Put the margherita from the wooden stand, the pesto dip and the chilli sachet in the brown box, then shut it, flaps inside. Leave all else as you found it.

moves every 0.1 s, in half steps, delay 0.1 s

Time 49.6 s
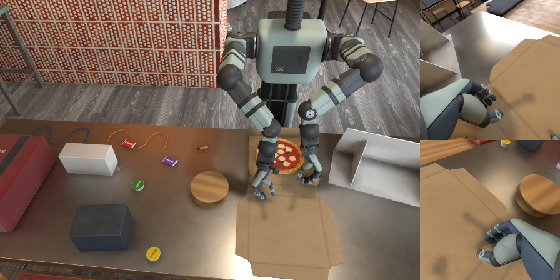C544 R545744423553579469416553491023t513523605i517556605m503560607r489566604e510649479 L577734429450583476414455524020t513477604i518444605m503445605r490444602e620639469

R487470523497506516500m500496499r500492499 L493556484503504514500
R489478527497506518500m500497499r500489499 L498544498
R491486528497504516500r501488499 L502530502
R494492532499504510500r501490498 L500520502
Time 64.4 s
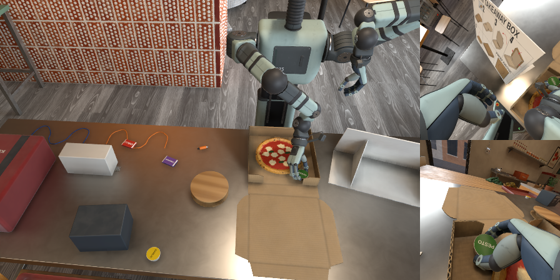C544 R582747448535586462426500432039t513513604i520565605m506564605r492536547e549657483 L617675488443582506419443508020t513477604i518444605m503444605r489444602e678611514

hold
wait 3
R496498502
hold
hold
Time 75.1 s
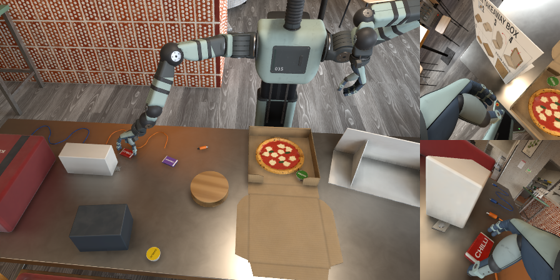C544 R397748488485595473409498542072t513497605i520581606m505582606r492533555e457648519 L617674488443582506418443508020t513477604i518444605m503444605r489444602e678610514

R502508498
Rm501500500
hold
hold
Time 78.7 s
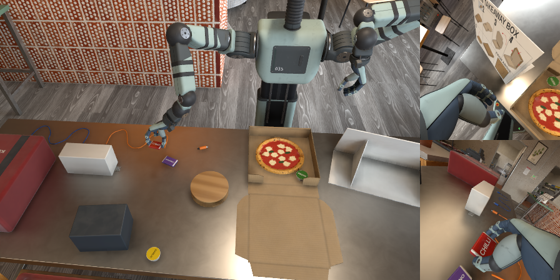C544 R436729478487594469405497532047t513510604i520570605m506570605r492536547e465627516 L617674488443582506418443508020t513477604i518444605m503444605r489444602e678610514

R611500476498492500500
R611500476498492500500
R611500478498492498500
R611500478498490498500
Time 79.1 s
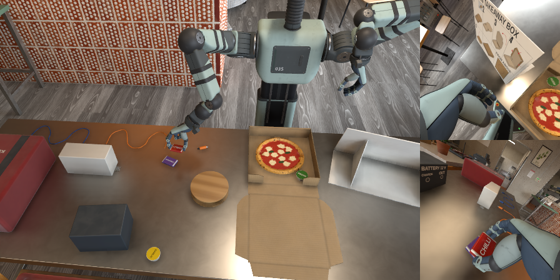C544 R459729472489594467404498527047t513510604i520570605m506570605r492536547e477626502 L617675488443582506418443508020t513477604i518444605m503444605r489444602e678610514

R611500478498490500500
R609500478498492500500e601500449
R609500478498492500500e606500456
R609500478498492500500
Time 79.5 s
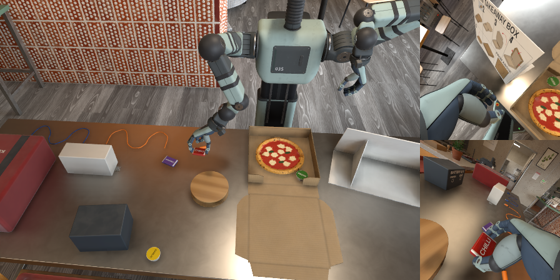C544 R482729467491593465402498520047t513510604i520570605m506570605r492536547e495626490 L617675488443582506418443508020t513477604i518444605m503444605r489444602e678610514

R611500478498490500500e603502477
R609500478498490500500e609498486
R607500478498492500500
R609500478498492498500
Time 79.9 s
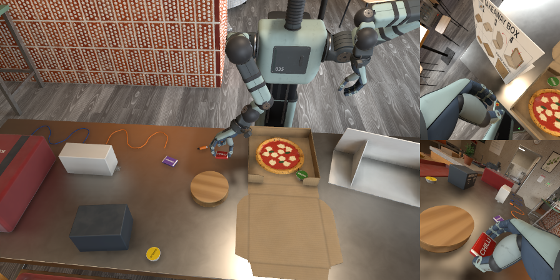C544 R505729462493593464401497514047t513510604i520570605m506570605r492536547e517627485 L617675488443582506418443508020t513477604i518444605m503444605r489444602e678611514

R609500478498492498500
R605500478498490500500
R605502478498490500500
R599506479498492500500
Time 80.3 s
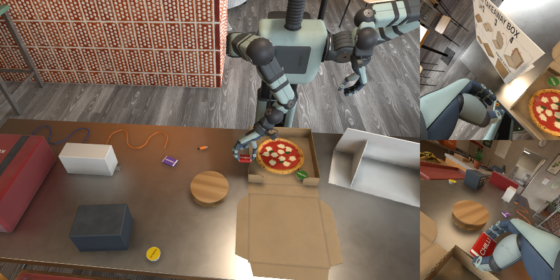C544 R528729457495592462400498508047t513510604i520570605m506570605r492536547e535629485 L617675488443582506418443508020t513477604i518444605m503444605r489444602e678610514

R587514481498494500500e554536503
R561530483498494500500e532552492
R539548484e517568485
R515556487e511564487
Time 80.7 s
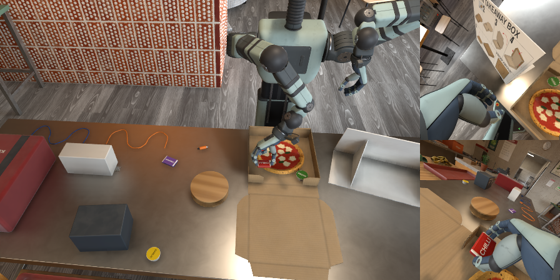C544 R544734452496592461400497503047t513510604i520570605m506570605r492536547e546636485 L618675488443582505419443508020t513477604i518444605m503444605r489444602e678610514

R504558492e505560490
R498548496e502552492
R498536500
R498522502
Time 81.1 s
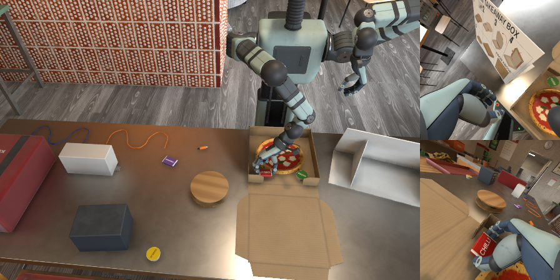C544 R545745450496592461400497503047t513510604i520570605m506570605r492536547e548649483 L617675488443582506418443508020t513477604i518444605m503444605r489444602e678610514

R498512502
R498506502
hold
hold
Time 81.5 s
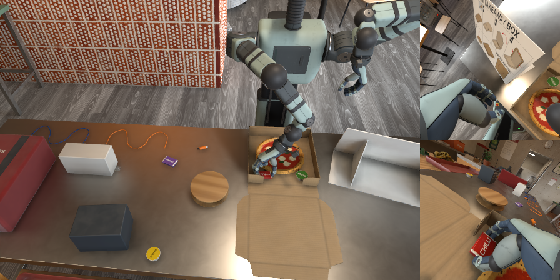C544 R545748450497592461400498503047t513510604i520570605m506570605r492536547e548652483 L617675488443582505419443508020t513477604i518444605m503444605r489444602e678610514

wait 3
R496498502
R494498502
hold
hold
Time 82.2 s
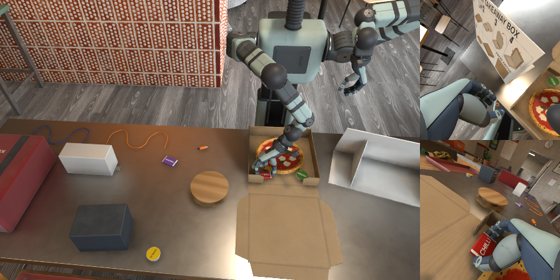C544 R545748450497592461400498503047t513510604i520570605m506570605r492536547e548652483 L617675488443582506419443508020t513477604i518444605m503444605r489444602e678610514

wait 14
Rt502511499i499495500
hold
hold
hold
Rt500510499r500501500 Lt500501500i500499500m500499500r500499500
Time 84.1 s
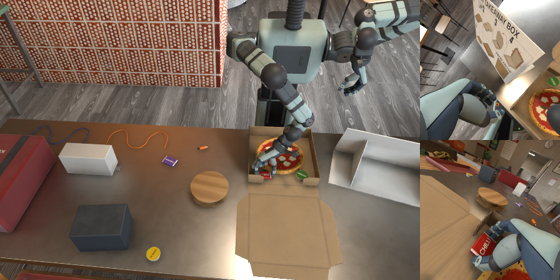C544 R545748450497592461400498503047t514510604i519570605m506570605r492536547e548652483 L617675488443582506419443508020t513477604i518444605m503444605r489444602e678610514

Rt500504500i500498500m500498500 Lt500503500i500497500m500497500r500497500
Rt500499500i500501500m500501500r500499500
Rr500499500
Ri500501500m500501500
Rt500499500i500501500m500501500
Rt500499500i500502500m500502500
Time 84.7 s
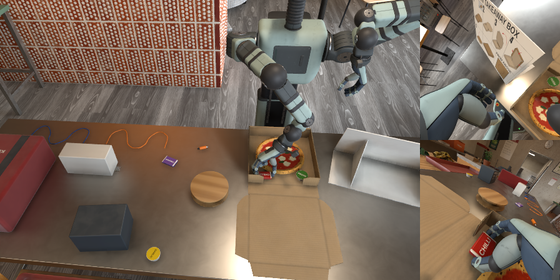C544 R545748450497592461400498503052t514508604i520572605m506572605r492535547e548652483 L617675488443582506419443508026t513480604i518441605m503441605r489441602e678610514

Rt500494500i500506500m500506500r500500501
Rt499493500m500506500r500499504
Rt499495500i500503500m500504500r500498505
Rt499498500i500499500m499500500r500498505
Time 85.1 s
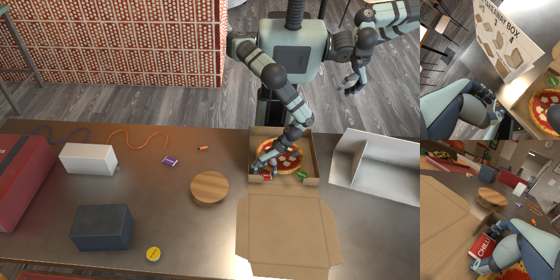C544 R545748450497592461400498503063t513502605i520578605m506577605r492535549e548652483 L617675488443582506419443508026t513480604i518441605m503441605r489441602e678610514

Ri500499500m500499500r500500504
R498496502t500501500r500500503
R498490504
R498480506
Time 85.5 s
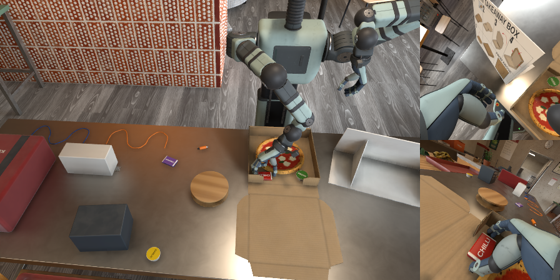C544 R545747450497592461400498503063t513502605i520577605m505577605r492534554e548652483 L617675488443582506419443508026t513480604i518441605m503441605r489441602e678610514

R498464508r500500501
R498448508
R498438508502500498500e497434512 L496500502
R498430508502498496500e493426516 L492504500
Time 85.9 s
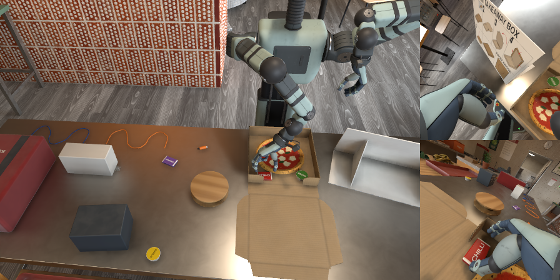C544 R545739451497592461400498503062t513502605i520577605m506577605r492534555e546646483 L617675488443582506419443508026t513480604i518441605m503441605r489441602e678610514

R498432506501498490500 L486508495498500498500
R496444502505498482500 L477514487
R494460494507496476500 L467520480498500498500
R491474490506494470500 L461526474496500498500
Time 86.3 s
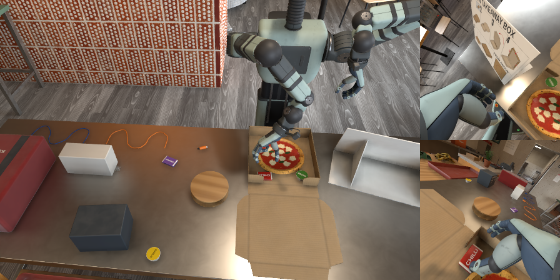C544 R545726452506593463400507501062t513502605i520577605m506577605r492534556e541631485 L614677486444582505418443508026t513480604i518441605m503441605r489441602e676609511

R493484488508494466500 L460528470496500498500
R495486488508494464500 L460530470496500498500
R491488484506494466500 L456532472494500498500
R483490479506492468500 L453534476494500498500
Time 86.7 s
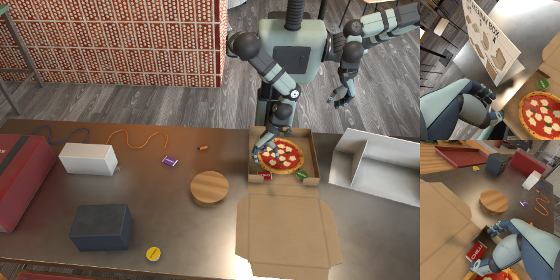C544 R545723449530590468405531498062t513502605i520577605m506577605r492534556e523624486 L606683479445583503417445510026t513480604i518441605m503441605r489441602e667608503

R470498466504494470500 L447538483492500498500
R457502450503496472500 L441544487492500496500
R443510435501496476500 L434548493490502497500
R434512425499496480500 L428552498488502497500e407512447
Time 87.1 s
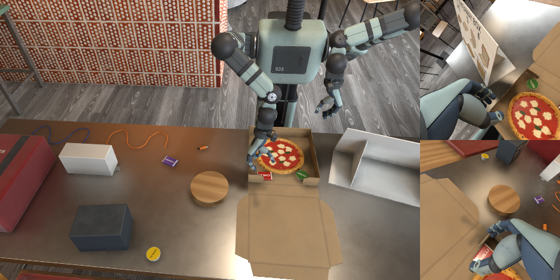C544 R538723439551582472415552495062t513502605i520577605m506577605r492534556e501626488 L593693475447585498416448514026t513480604i518441605m503441605r489441602e650607491

R434514427499496482500 L432552502488502497500
R443512437497496484500 L442546503490500499500
R457508452497498488500 L458534504492500498500
R472504469498500492500 L472522503
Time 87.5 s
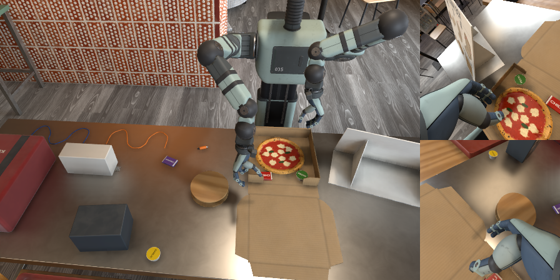C544 R526726426560575473421560493062t513502605i520577605m506577605r492534556e494631489 L582702475449585492415450518026t513480604i518441605m503441605r489441602e635609485

R487500485 L488512503
L498504502498502500500
hold
hold
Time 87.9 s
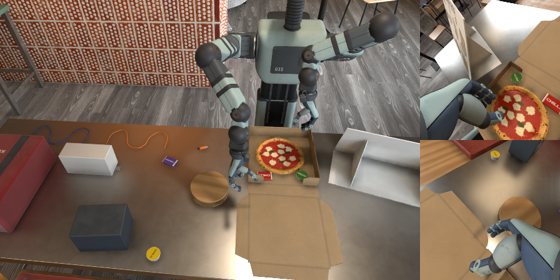C544 R524726423562574472422562493062t513502605i520577605m506577605r492534556e492634489 L579705475449586491415451519026t513480604i518441605m503441605r489441602e628611483

hold
hold
R502498502
R506498502
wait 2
